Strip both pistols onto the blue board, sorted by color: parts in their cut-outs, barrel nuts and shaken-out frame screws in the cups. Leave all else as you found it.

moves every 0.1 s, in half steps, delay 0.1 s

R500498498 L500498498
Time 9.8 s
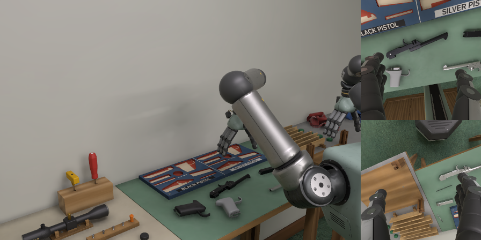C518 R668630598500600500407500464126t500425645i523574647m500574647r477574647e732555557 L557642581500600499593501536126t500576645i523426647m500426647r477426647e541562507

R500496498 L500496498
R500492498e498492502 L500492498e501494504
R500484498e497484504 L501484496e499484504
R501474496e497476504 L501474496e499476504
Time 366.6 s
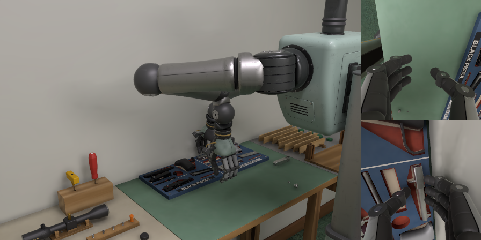C518 R528673647482595524444470577026t500472647i523514646m500515646r477513647e609574628 L537651544500600500438500579034t500527645i523475647m500476647r477475647e479556509

R511458489t500507498i500503500m500502500
R511460489t500506499i500502501
R509472491t500505500m500501500r500502500
R507486495
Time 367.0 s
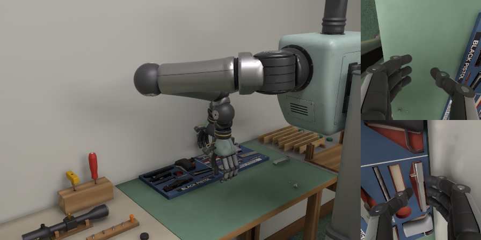C518 R530666645482595524444470578022t500478645i523517646m500517646r477517646e612571631 L537651544500600500438500579034t500527645i523475647m500476647r477475647e479556509

Rt500502500
hold
hold
R516498498498500498500t500499500i500502500m500502500r500502500 Lt500498500i500502500m500501500r500502500
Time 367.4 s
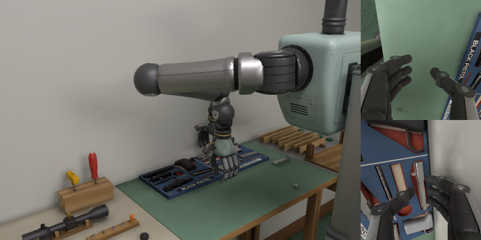C518 R530665645482595524444470578020t500480645i523518647m500518646r477518646e613570631 L537651544500600500438500579034t500527645i523475647m500476647r477475647e479556509

R539498497496502497500t500495500i500505500m500505500r500505500e524492515 Lt500497499i500503499m500502499
R577496496494502497500t500493500i500507500m500507500r500507500 Lt500493498i500505499m500504499r500504499
R611492497493500495500t500494500 Lt500499500i500502500m500501500r500501500
R632490495489500492500 Li500499500
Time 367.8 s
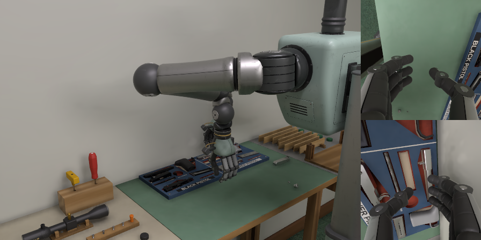C518 R542665644484596521444474579029t500476645i523522647m500522646r477522646e619569635 L537651544500600500438500579028t500523644i523478646m500478646r477477646e479556509

R636488494487502492500 Li500498500
R636492492489502492500e605486528
R636498492489500491500
R634502491487500490500
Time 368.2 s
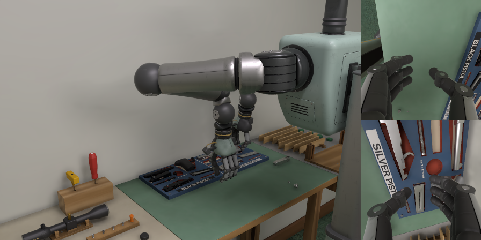C518 R571663643490599514444483581034t500473645i523525647m500525646r477525647e643567643 L537651544500600500438500579029t500524645i523477646m500477647r477477646e479556508

R634508493487502490500
R636516494489502492500
R632522491489500492500
R618528493489500492500
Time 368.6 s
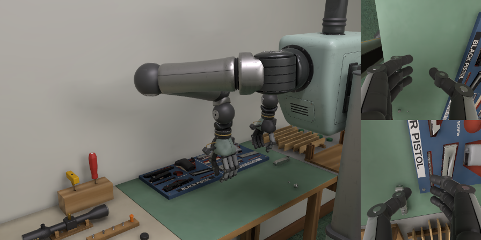C518 R600666641496600505444493582034t500473645i523525647m500525646r477525647e667566644 L537651544500600500438500579029t500524645i523477646m500477647r477477647e479556508

R592534494491500493500e554496487
R557530495
R523518497
R506508499
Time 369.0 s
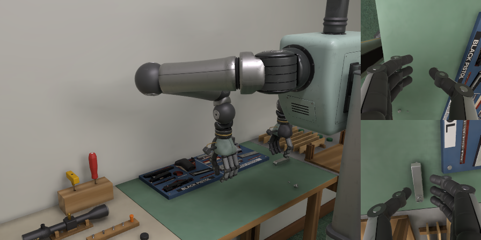C518 R617672640499600500443500582034t500473645i523525647m500525646r477525647e682565640 L538651544500600500438500579029t500524645i523477646m500477647r477477647e479556508

R500500498
hold
hold
hold
hold
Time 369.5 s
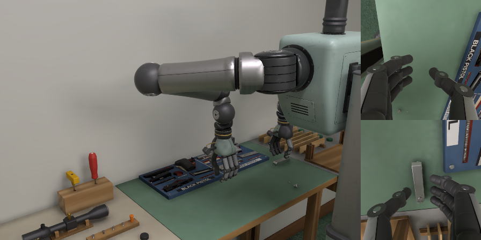C518 R618673640500600500444500583034t500473645i523525647m500525646r477525647e682566640 L537651544500600500438500579029t500524645i523477646m500477647r477477647e479556509

R498498498 L498500498
R496498497
L499500496
hold
hold
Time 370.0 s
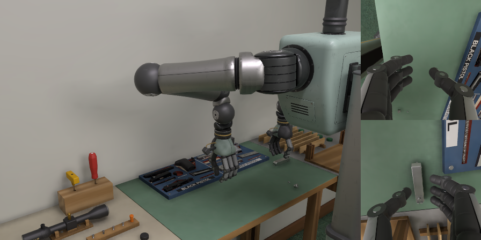C518 R617673640500600500444500583034t500473645i523525647m500525646r477525647e682566640 L537651544500600500438500579029t500524645i523477646m500477647r477477647e479556508

hold
R500506498
R503514496
R503524494
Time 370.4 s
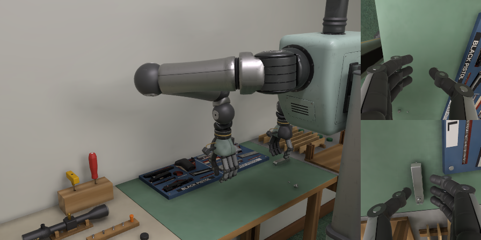C518 R617674640500600500444500583034t500473645i523525647m500525646r477525647e682566640 L537651544500600500438500579029t500524645i523477646m500477647r477477647e479556508

R503530494500498500500
R503526496
R503518496
hold
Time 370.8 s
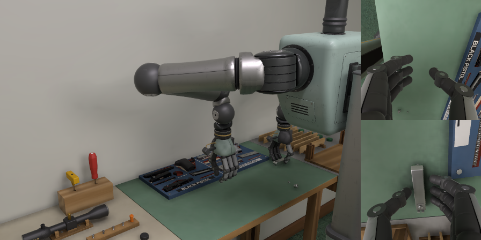C518 R618680639500600500443500582034t500473645i523525647m500525646r477525647e681569640 L537651544500600500438500579029t500524645i523477646m500477647r477477647e479556508

hold
hold
Rt500504500i500496500m500497500r500497500
Rt500508500i500492500m500493500r500493500
Rt500511500i500489500m500490500r500490500
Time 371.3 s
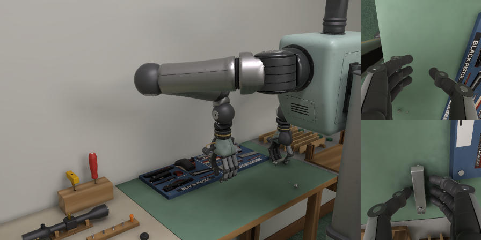C518 R618680639500600500443500582032t500474645i523523647m500524646r477524646e681569640 L537651544500600500438500579029t500524645i523477646m500477647r477477647e479556508

Rt500506500i500494500m500490500r500490500
Ri500494500m500495500r500495500
Rt500502499i500499499m500500499r500500499
Rt500508497i500496498m500499499r500498499
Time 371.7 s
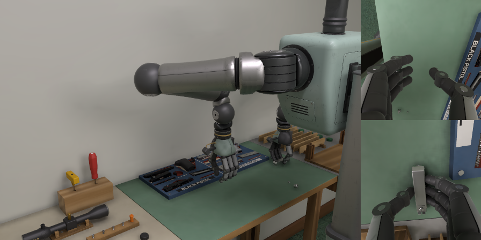C518 R618680639500600500443500582018t500480646i523516647m500515647r477516647e681569640 L537651544500600500438500579029t500524645i523477646m500477647r477477647e479556508

Rt500514494i500493497m500496498r500495498
Rt500518493i500491497m500492498r500492498
Rt500516493r500492497
R500492498t500515494
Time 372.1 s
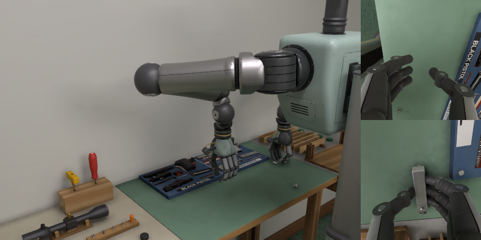C518 R618680639500600500443500582015t500483644i523515646m500516646r477516646e681570640 L537651544500600500438500579029t500524645i523477646m500477647r477477647e479556508

R500482498i500491497m500492497
R498466500r500492497
R494446499
R476440497500478500500
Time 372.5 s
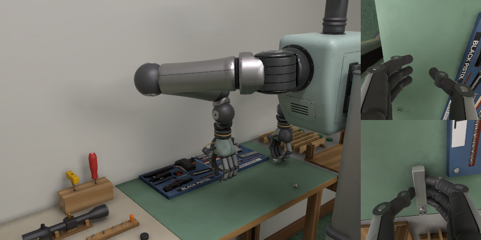C518 R617677639500600500443500582015t500483644i523515647m500515646r477516646e681568640 L537651544500600500438500579029t500524645i523477646m500477647r477477647e479556508

R450452497500440500500e453478518
R428464499500412500500
R415474499500404500500
R412480496498402500500
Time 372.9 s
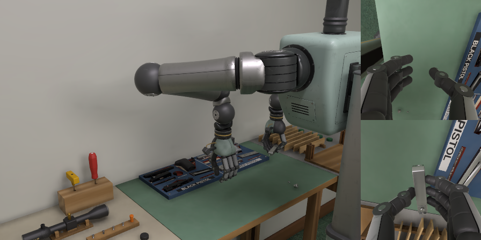C518 R606666640499600500411500546015t500483644i523515647m500515646r477516646e674564643 L537651544500600500438500579029t500524645i523477646m500477647r477477647e479556508

R412484496500402500500
R416486497500402500500e408484506
R414488497500400502500e405480502
R411492498500400502500
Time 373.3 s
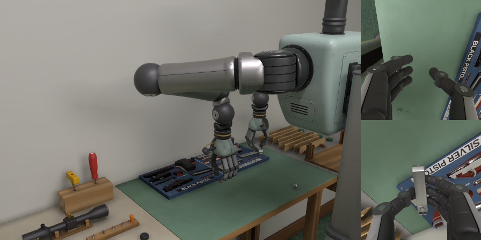C518 R586664639500600499404500474015t500483644i523515647m500515646r477516646e655562645 L537651544500600500438500579029t500524645i523477646m500477647r477477647e479556508

R414496497500402500500
R412498496500400502500
R413500499500400502500
R415504499502402502500e401484471
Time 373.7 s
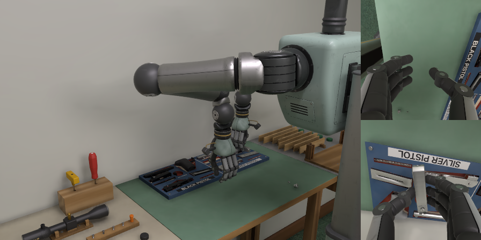C518 R567664639500600499447499415015t500483644i523515647m500515646r477516646e635559643 L537651544500600500438500579029t500524645i523477646m500477647r477477647e479556508

R414506497502400502500
R413508499500400502500
R416514497500402502500
R426522498502412502500
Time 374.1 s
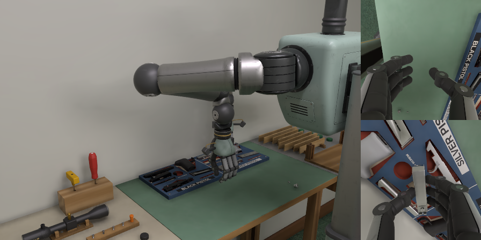C518 R547666640500600499520499402015t500483644i523515647m500515646r477516646e614556635 L537651544500600500438500579029t500524645i523477646m500477647r477477647e479556508

R442532498502430502500
R462534497500454502500
R486528498500480500500
R500516500502496500500
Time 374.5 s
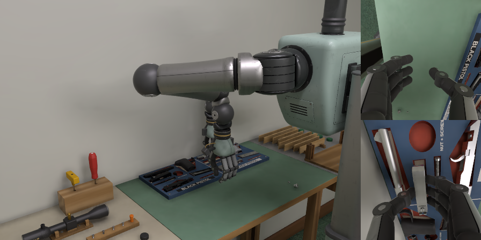C518 R535673639500600499561499421015t500483644i523515647m500515646r477516646e598561623 L536651544500600500438500579029t500524645i523477646m500477647r477477647e479556508

hold
hold
hold
hold
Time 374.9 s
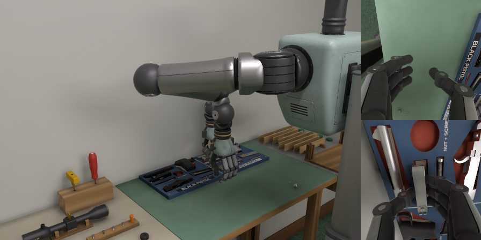C518 R535675640500600500562500421015t500483644i523515647m500515646r477516646e597562622 L537651544500600500438500579029t500524645i523477646m500477647r477477647e479556508

hold
hold
R508498499
hold
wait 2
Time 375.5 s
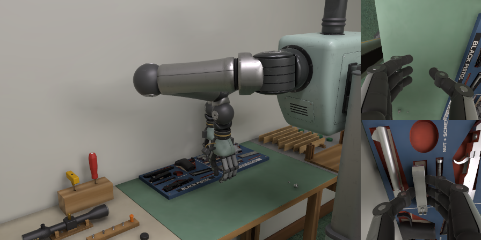C518 R536675640500600500561500421015t500483644i523515647m500515646r477516646e597562622 L537651544500600500438500579029t500524645i523477646m500477647r477477647e479556508

R506498499
R508500499
R510500501
R510502499
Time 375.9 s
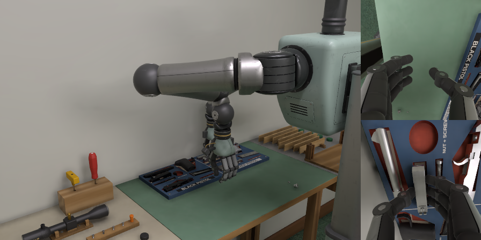C518 R537676640500600500561500421015t500483644i523515647m500515646r477516646e598562623 L537651544500600500438500579029t500524645i523477646m500477647r477477647e479556508

R510504499
R506506499
R504506501t500514495
R502506498
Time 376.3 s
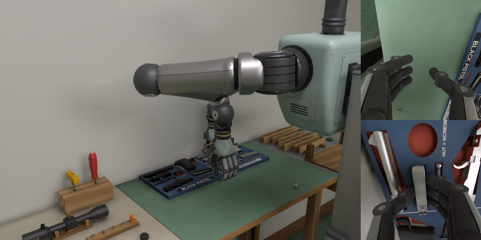C518 R538677640500600500561500421015t500483644i523515646m500515646r477516646e599563623 L537651544500600500438500579029t500524645i523477646m500477647r477477647e479556508

R504496499
hold
hold
R502498498
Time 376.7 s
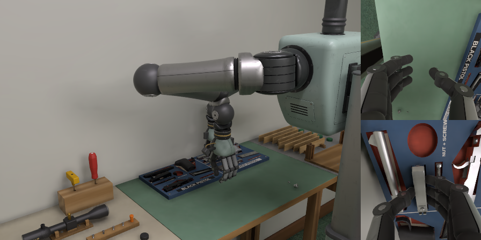C518 R538677640500600500561500421015t500483645i523515646m500515646r477516646e598563623 L537651544500600500438500579029t500524645i523477646m500477647r477477647e479556508

hold
hold
R504498497t500509497i500494498m500495498r500494498
R504496497t500502500i500499500m500499500r500499500
R504494497t500499500i500501500m500501500r500501500
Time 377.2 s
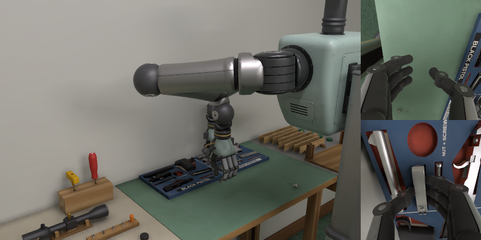C518 R538677640500600500561500421015t500483645i523515646m500515646r477516646e598563623 L537651544500600500438500579029t500524645i523477646m500477647r477477647e479556508

hold
R504494501i500501500m500501500r500501500
R504490501t500500499i500501500m500501500r500501500
R502482498t500497500i500504500m500504500r500504500
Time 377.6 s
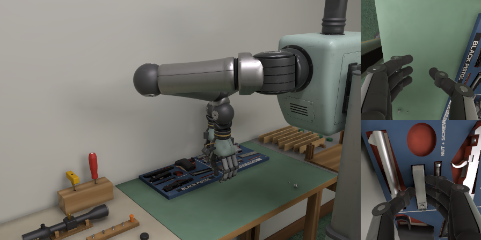C518 R538676640500600500562500421018t500481645i523517647m500517647r477517647e599563623 L537651544500600500438500579029t500524645i523477646m500477647r477477647e479556508

R502474498t500495500i500505500m500505500r500505500
R504464499r500504500
R504458501t500497500
R504464499
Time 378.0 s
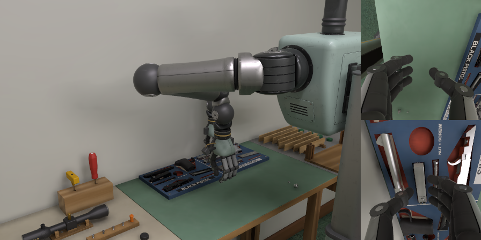C518 R538670640500600500561500421027t500477645i523521647m500521647r477522647e600559625 L537651544500600500438500579029t500524645i523477646m500477647r477477647e479556508

R504476499
hold
hold
hold
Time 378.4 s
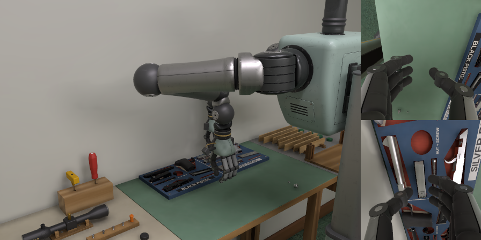C518 R538666640500600500561500421028t500476645i523522647m500522647r477522647e601555627 L537651544500600500438500579029t500524645i523477646m500477647r477477647e479556508

hold
R512498487
R521498477
R526496473
R523496475
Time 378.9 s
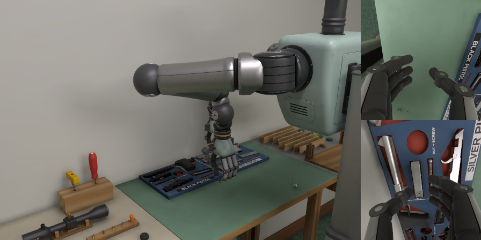C518 R539666638500600500561500421028t500476645i523522647m500522647r477522647e603555628 L537651544500600500438500579029t500524645i523477646m500477647r477477647e479556508

R514498484
hold
hold
hold
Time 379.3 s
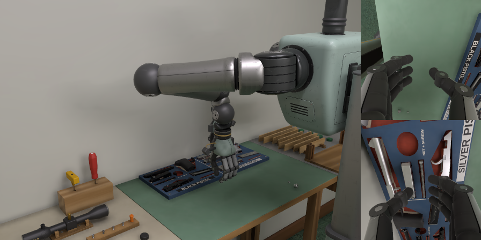C518 R542666634500600500561500421028t500476645i523522647m500522647r477522647e606554630 L537651544500600500438500579029t500524645i523477646m500477647r477477647e479556508

R504498499i500501500r500501500
Rt500492502i500512503m500508502r500511503
Rt500476505i500534503m500524504r500537503
Rt500462503i500561494m500541502r500564493
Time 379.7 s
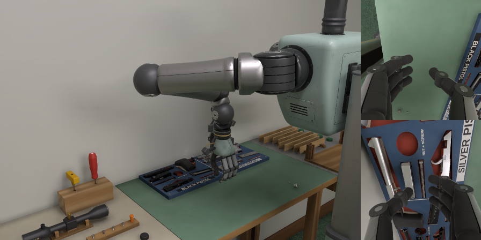C518 R542666634500600500561500421028t500476645i523522647m500522647r477522647e606554630 L537651544500600500438500579029t500524645i523477646m500477647r477477647e479556508

Rt500456499i500566483m500544498r500563486
Ri500550480m500532496
hold
Rt500488496i500512491r500511492
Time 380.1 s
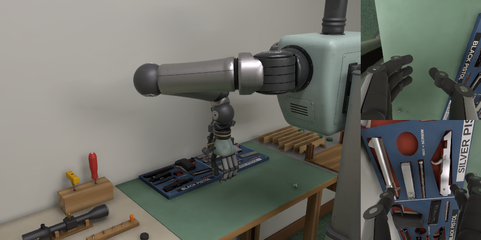C518 R542666634500600500561500421115t500435649i523591638m500568649r477590639e606554630 L537651544500600500438500579029t500524645i523477646m500477647r477477647e479556508

Rr500508493
R504498497t500498498m500499499r500507494
R512498483500510500500t500504499m500495500
R527496463500524500500t500508500m500492500
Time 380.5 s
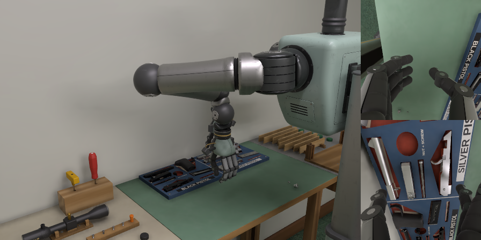C518 R542666634500600500561500421126t500425645i523603629m500573647r477600631e606554630 L537651544500600500438500579029t500524645i523477646m500477647r477477647e479556508

R552490430500546500500t500510500m500490500
R572484400500566500500t500511500m500490500e547508528
R580484383500576500500t500509500m500489500e542516522
R583490378500580500500t500507500m500489500e534526515
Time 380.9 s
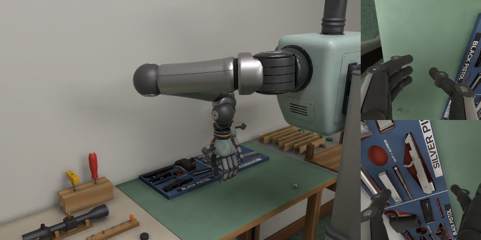C518 R552664619500600500533500405109t500435645i523603629m500562647r477602629e614555636 L537651544500600500438500579029t500524645i523477646m500477647r477477647e479556508

R585498376500584498500t500506500m500489500
R583504378500582498500t500506499m500489499
R578508381500578500500t500507499m500489496e488534486
R571506390500574500500t500507499m500489492e470514482
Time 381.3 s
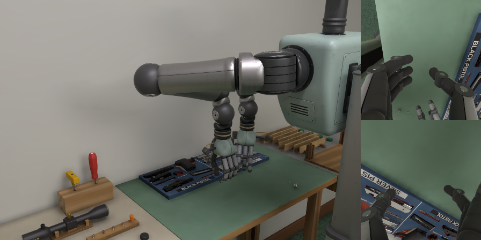C518 R570663592500600500473500404089t500443646i523603629m500549647r477602629e620563637 L537651544500600500438500579029t500524645i523477646m500477647r477477647e479556508

R555502417500558500500t500508499m500489488e464500481
R535500448500536500500t500509498m500490487e470490486
R520500474498518500500t500509495m500490491e481488489
R507500493t500509492m500490495e496494497
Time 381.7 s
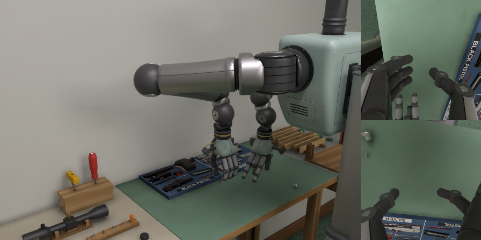C518 R582664574499600500435500424066t500451644i523603629m500534635r477602629e612563633 L537651544500600500438500579029t500524645i523477646m500477647r477477647e479556508

Rt500509489m500490498e502498500
Rt500510488m500490500
Rt500510491m500495500
Rt500509495m500495500
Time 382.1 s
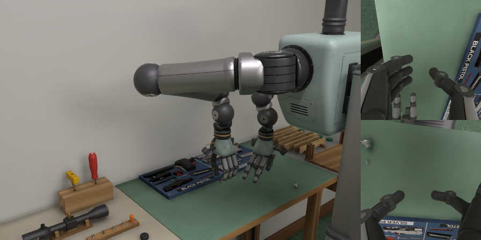C518 R582664573500600499434499425042t500463634i523603629m500523631r477602629e612562633 L537651544500600500438500579029t500524645i523477646m500477647r477477647e479556508

Rt500507498m500496500
R500500498t500506500 L504498499
Rt500507501
L504498501
